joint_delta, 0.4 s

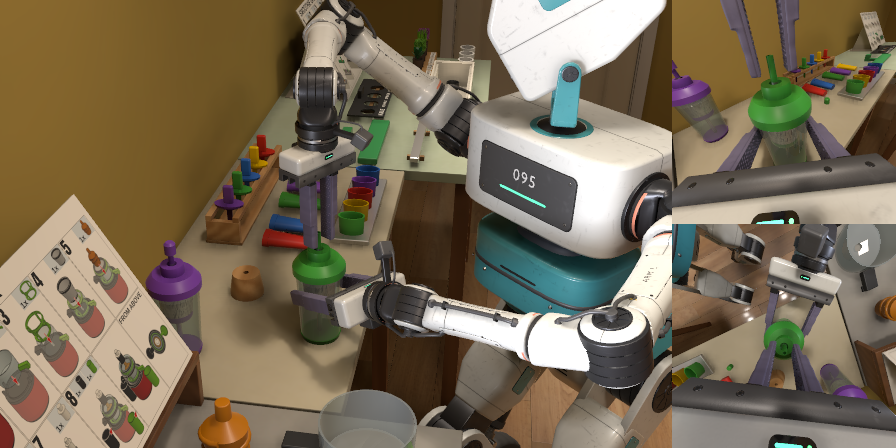R joints 139 35 -121 99 -52 86 131, 433 -181 962, 0 0 -100, 98 17 0, 30. L joints 85 22 -101 98 132 -13 128, 433 -187 854, 3 -94 -34, -100 -3 0, 78. Torso joints 214. Base. Camera 1133 820 1663, -52 -70 -49, -80 60 -1

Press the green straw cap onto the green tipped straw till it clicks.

R553545516495521577477508 L499499501499500500499494 B500500500
